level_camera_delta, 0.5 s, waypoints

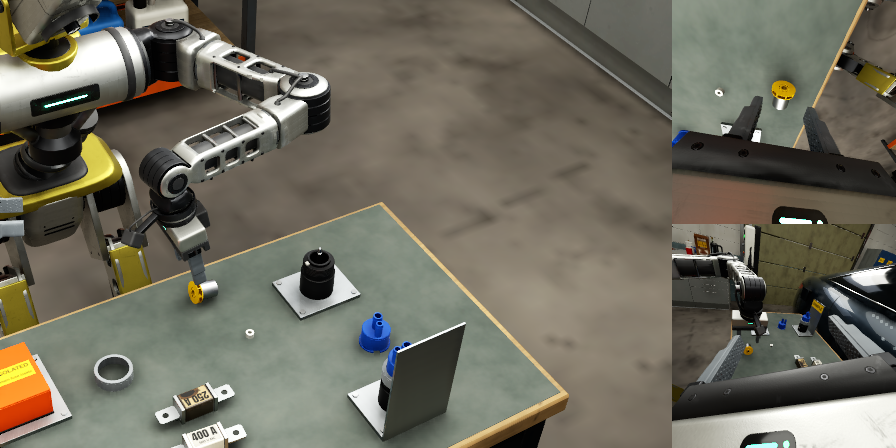R -362 1045 1172, 97 7 23, 24 -42 -88, 110. L -136 1264 1326, 16 98 10, -52 0 85, 55. Base. Camera 1349, 5 66 75, 100 -8 0

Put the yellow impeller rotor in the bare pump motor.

R500500500 L501559499499497501500 B500500500
